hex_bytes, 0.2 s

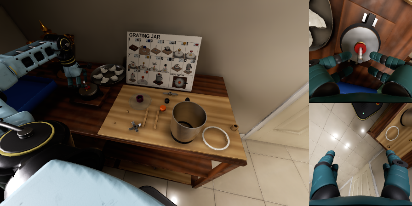R 421 146 23, 0 100 0, -48 0 88, 112, tips 19 -66 131, 19 66 131, -19 66 131, -19 -66 131. L -386 434 500, 0 100 0, 17 0 -99, 33, tips 19 25 109, 19 -24 109, -19 -24 109, -19 24 109. Base. Head 33 49. Camera 526, 0 75 66, 100 0 0

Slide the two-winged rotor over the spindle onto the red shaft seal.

80080080080080080000080080080080080080080080080080080080098182D6B380E7BD848B48800800800800800800800800800800800800800800800800800
